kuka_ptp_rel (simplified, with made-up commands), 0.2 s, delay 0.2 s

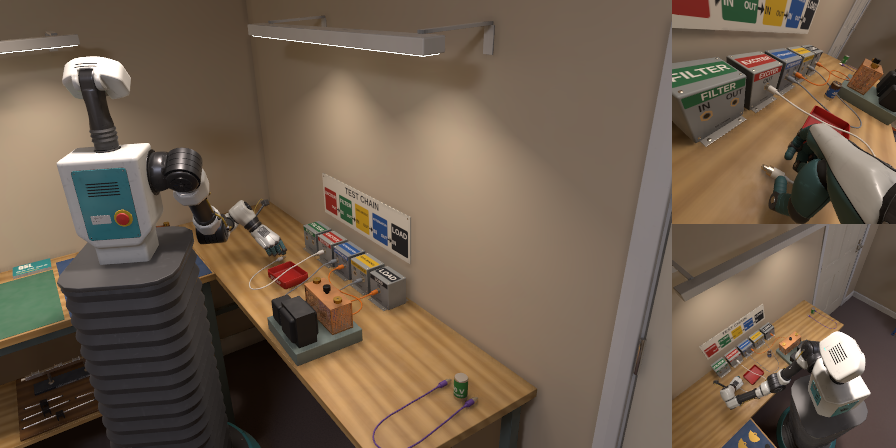R joints 31 1 45 -36 -94 146, 476 -371 32, 21 -23 -95, -73 -68 0, 13, tips 18 27 107, 17 67 108, 6 43 74, -10 40 66, -22 39 60. Torso joints 458. Base. Camera -1406 -561 997, 91 -2 -41, -5 -100 -6

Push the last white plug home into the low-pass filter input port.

PTP_REL {A1 0.42, A2 -0.07, A3 -1.72, A4 0.15, A5 0.72, A6 1.14}
GRIP(13.1)
